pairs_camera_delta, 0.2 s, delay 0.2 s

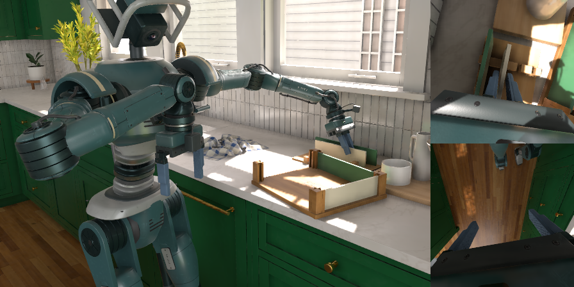R -73 84 982, 4 96 27, 56 -25 79, 110. L 498 26 1626, 34 93 -13, -78 20 -59, 17. Base. Camera 545, -4 -96 -27

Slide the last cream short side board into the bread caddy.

R: position x=+0 y=+0 z=+0 | L: position x=-1 y=+3 z=+1 rotation rx=+0.1 ry=+0.0 rz=+0.0 grip=-17 | base forward=+0 left=+0 turn_left=+0.0
